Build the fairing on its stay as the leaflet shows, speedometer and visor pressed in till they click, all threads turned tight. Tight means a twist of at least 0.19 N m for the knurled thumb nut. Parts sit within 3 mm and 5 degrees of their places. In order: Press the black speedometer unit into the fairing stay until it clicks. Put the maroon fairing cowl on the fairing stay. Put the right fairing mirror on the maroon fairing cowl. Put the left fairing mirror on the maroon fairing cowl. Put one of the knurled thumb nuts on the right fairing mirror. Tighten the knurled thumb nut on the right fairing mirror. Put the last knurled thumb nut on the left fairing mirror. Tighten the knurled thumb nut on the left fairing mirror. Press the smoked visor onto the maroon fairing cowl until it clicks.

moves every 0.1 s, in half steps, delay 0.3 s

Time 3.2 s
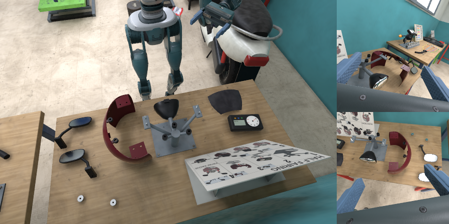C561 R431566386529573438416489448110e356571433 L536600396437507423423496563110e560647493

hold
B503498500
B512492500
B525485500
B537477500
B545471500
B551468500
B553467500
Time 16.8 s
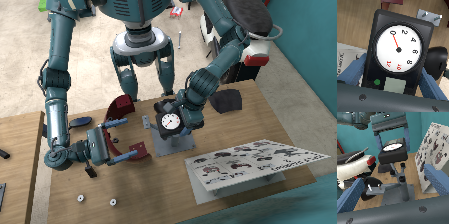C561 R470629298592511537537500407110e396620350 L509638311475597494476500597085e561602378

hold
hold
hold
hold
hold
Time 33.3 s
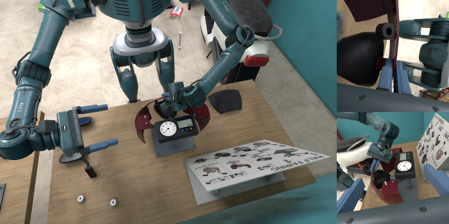C561 R458610301588531537539500408110e382610349 L497653354452572550484437576012e569603385

L509486491
L517474482
L526462472
L530458470
L522466477
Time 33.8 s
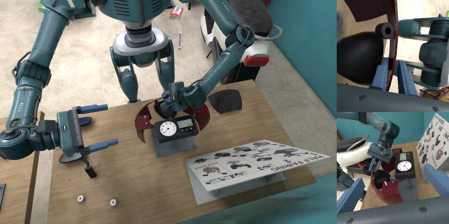C561 R458610301588531537539500408110e382610349 L498652353452572550485437576018e569602384

L513480486
hold
L501498497
hold
hold
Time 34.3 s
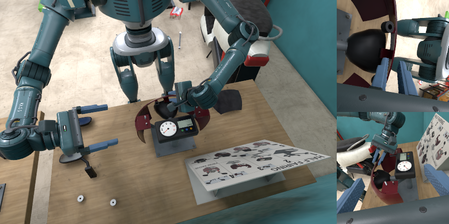C561 R458610301588531537539500408110e382610349 L503643347452573550485437576018e570598383

R486504503494500501460
R468510504488502502460
R445520507479504502460
R431530510470506503460
R423538514464506506460
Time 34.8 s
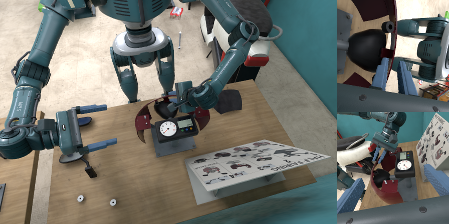C561 R455611301587533535538497408100e380610350 L503643347452572550485437576018e570598383

R423540514464504508460
R423542514465504510461
R424544516465502510500
R425548517465500512500
R427548516466500514500
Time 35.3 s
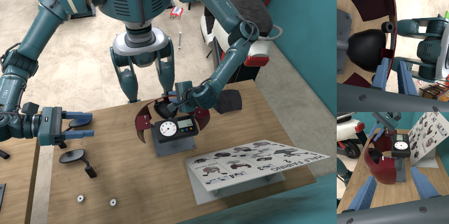C561 R436621304587546519535471411055e363610364 L503643347452572550485437576018e570598383

R427550516467500515500
R426550519467498518500
R425552520467496520500e461472559
R423554521470494521500e469478557
R422558524471492522500e477486555
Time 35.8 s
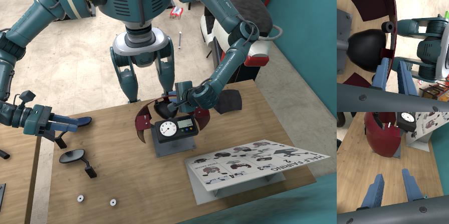C561 R416633309580560501540449423034e349603380 L503643347452572550485437576018e570598383

R422560524472492524500
R422562524475490525500
R420562525477490526500
R419564527479488529500
R419566530482486530500
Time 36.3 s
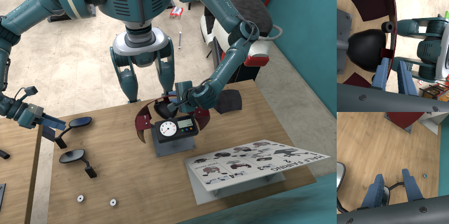C561 R395648315566574488555441441034e344600395 L503643347452572550485437576018e570598383

R420568534484484529500
R425572534487484530500
R445574529491484525500
R470572521494486519500
R493560508497492511500
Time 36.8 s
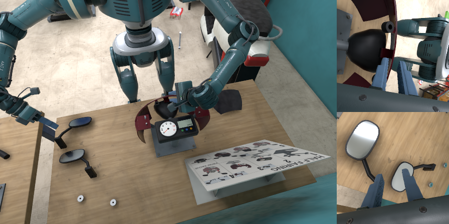C561 R374666323547586482576450459034e344603406 L503643347452572550485437576018e570598383

R506542499
R507520496
R504506498
hold
hold
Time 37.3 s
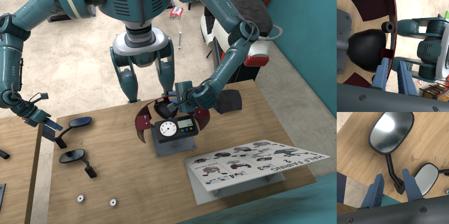C561 R372679325540590483583456466034e345606406 L503643347452573550485437576018e570598383

R504514500501502502500
R507530501501504502500
R512538498
R515540494
R517536493
R513532495
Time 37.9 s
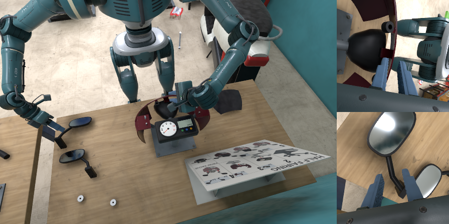C561 R373684325539590483583457464034e346608405 L503643347452573550485437576018e570598383

R507518496
hold
hold
hold
R500500500500500500466 L500500500500500500532
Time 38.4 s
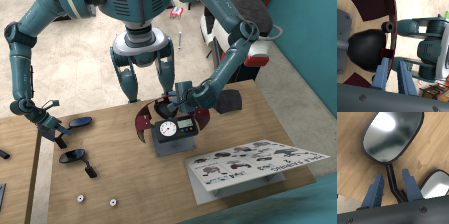C561 R376691324539590483583457464034e348612403 L503643347452573550485437576018e570598383

hold
hold
hold
hold
hold
R500490500
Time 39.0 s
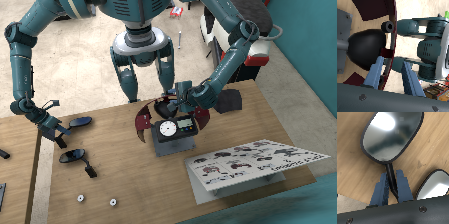C561 R376691324539590483583457464012e348612403 L503643347452573550485437576043e570598383

R501474502
R502452499501502497500 L499496498498498501500
R506432499503502494500 L494492494
R522420490508506489500 L487478484493492504500
R546416484512512480500 L475456470489484508500
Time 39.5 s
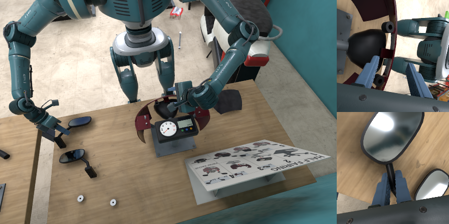C561 R376687324539590482583457464011e347609403 L503643347452573550485437576050e570598383

R564414479518518474500 L470442466483480511500
R571416480522520473500e500496470 L470436466482480512500
R575418483524518473500 L475438470482478512500
R577420486526516472500 L476440472482478509500e521476509
R577418486527516474500 L480440475482480509500e518476508
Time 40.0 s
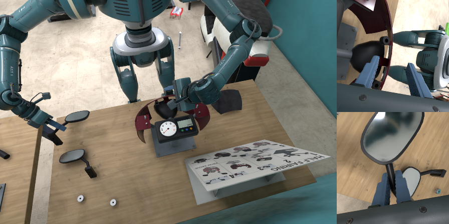C561 R386666320551585487571450451011e344603399 L498634341443573537479444580050e572595383

R577420486528514476500 L481442476482480509500
R577422486532514478500 L483444477481480508500
R577424488533512480500 L484444479481480508500
R576424489533512480500 L487446480480480506500
R576426489533512480500 L488450482480480506500
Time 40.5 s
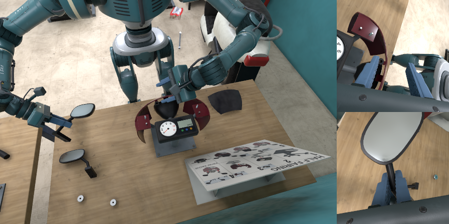C561 R406645316568574497551450430011e345601388 L492618334432572513468455583050e577590385

R576428489535510481500 L488450482480480506500
R576428489537508485500 L488452482482480505500
R576428489538506486500 L489454483481482503500
R576430489536506487500 L491456484481482503500
R577430491536506487500 L494456485480482501500
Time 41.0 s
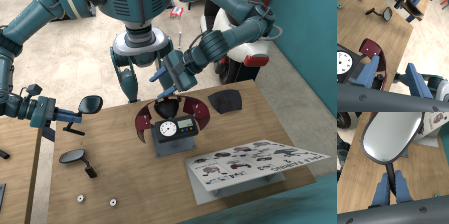C561 R427626313579560511536468412011e353604373 L489604329428568487455468583050e580585387

R575432492537504489500 L494458485482482501500
R575434492539504493500 L493462488482482501500
R575436492539502493500 L494466489482482501500
R576438493540500494500 L497468490482482501500
R577440495540500494500 L499470489482482501500
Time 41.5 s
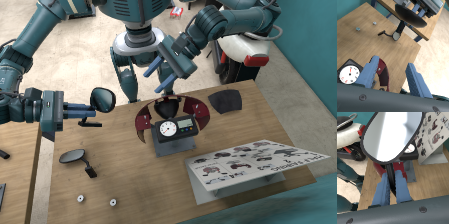C561 R447608311585545526531497405011e367607358 L487592325431563465441480579050e582580388

R577442495539500497500 L500476491483482498500
R579444494539498497500 L502480495483482498500
R580448493538496500500 L504488498483482498500e505488504
R582454497538496500500 L507500501485484497500
R572464500532496501500 L508508502486486496500
